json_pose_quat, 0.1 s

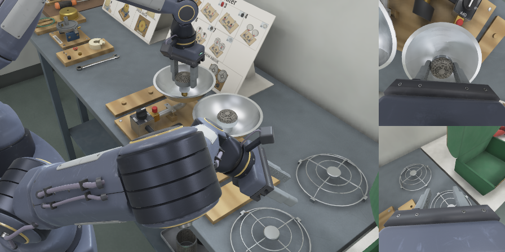R 511 -369 137, 65 -45 -61, -56 -83 1, 54. L 585 107 119, 0 0 -100, -33 94 0, 54. Base. Camera 39 -691 765, 44 62 -65, 81 -58 -1
{"right": {"position": [0.511, -0.369, 0.137], "rotation": [0.132, 0.860, -0.261, 0.419], "gripper": 0.054}, "left": {"position": [0.585, 0.107, 0.119], "rotation": [0.002, -0.169, 0.986, 0.002], "gripper": 0.054}, "base": [0.000, 0.000, 0.000]}

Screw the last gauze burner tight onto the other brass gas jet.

{"left": {"position": [0.585, 0.109, 0.120], "rotation": [0.003, -0.169, 0.986, 0.003], "gripper": 0.045}}
